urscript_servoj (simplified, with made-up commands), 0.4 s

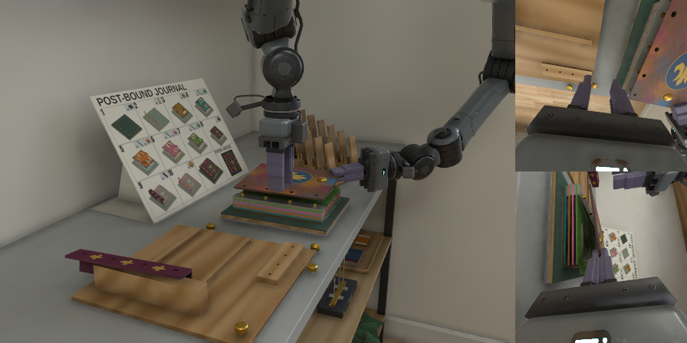R joints -11 25 -58 89 22 22 100, 337 6 902, 76 64 -6, 0 9 100, 3. L joints 80 44 -114 109 -62 -17 -28, 385 227 948, 0 0 -100, 0 -100 0, 36. Torso joints 663. Base. Camera 87 997 1220, 39 -87 -29, -91 -41 -1
right: servoj([-0.1875, 0.4426, -1.0082, 1.5457, 0.3876, 0.3806, 1.7495])
right: rq_move(246)
left: servoj([1.3974, 0.7765, -1.9961, 1.9072, -1.0833, -0.2883, -0.4870])
left: rq_move(158)
set_torso([0.663])
set_base([0.000, 0.000, 0.0000])

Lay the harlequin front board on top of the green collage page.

right: servoj([-0.1821, 0.4167, -1.0111, 1.5092, 0.3868, 0.3961, 1.7453])
right: rq_move(255)
set_base([0.000, 0.000, -0.0001])
